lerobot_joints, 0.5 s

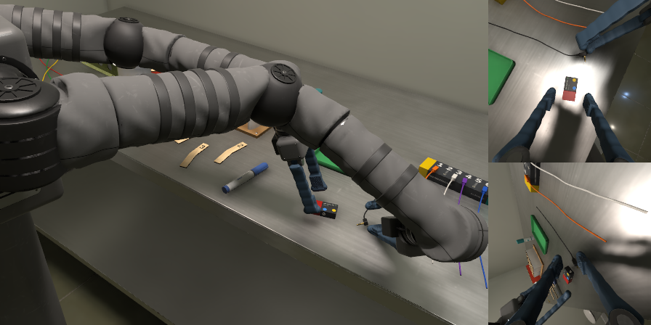R joints 84 4 113 75 71 138 78, 590 -422 36, 42 68 -60, -32 -51 -80, 30. L joints 77 -20 -88 52 -130 78 -9, 544 -300 40, 19 -32 -93, -87 -50 0, 60. Camera -75 -747 656, 55 59 -58, 74 -67 2
{"right_j1.pos": 84.5, "right_j2.pos": 4.1, "right_j3.pos": 113.4, "right_j4.pos": 74.7, "right_j5.pos": 71.3, "right_j6.pos": 137.7, "right_j7.pos": 77.9, "right_grip.pos": 24, "left_j1.pos": 77.4, "left_j2.pos": -20.2, "left_j3.pos": -88.3, "left_j4.pos": 51.7, "left_j5.pos": -130.1, "left_j6.pos": 78.2, "left_j7.pos": -9.0, "left_grip.pos": 48}

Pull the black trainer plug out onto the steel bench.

{"right_j1.pos": 94.2, "right_j2.pos": 9.8, "right_j3.pos": 114.1, "right_j4.pos": 77.0, "right_j5.pos": 55.0, "right_j6.pos": 142.8, "right_j7.pos": 70.7, "right_grip.pos": 56, "left_j1.pos": 85.7, "left_j2.pos": -16.1, "left_j3.pos": -86.0, "left_j4.pos": 60.7, "left_j5.pos": -127.3, "left_j6.pos": 85.2, "left_j7.pos": -7.3, "left_grip.pos": 56}
